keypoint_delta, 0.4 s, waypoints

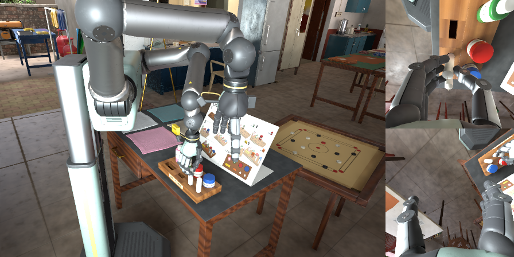R 114 346 624, 0 100 0, -11 0 99, 126, tips 0 -75 145, 23 74 147, 0 74 147, -23 74 147. L 19 655 914, 0 100 -1, 79 1 61, 16, tips 0 16 145, 23 -10 145, 0 -18 148, -23 -11 145. Base. Camera 1565, 2 45 89, 100 -4 0

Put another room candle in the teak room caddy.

R500500500 L499507500489500491513500509t500493497i500500500m500512496r500500501 B500500500
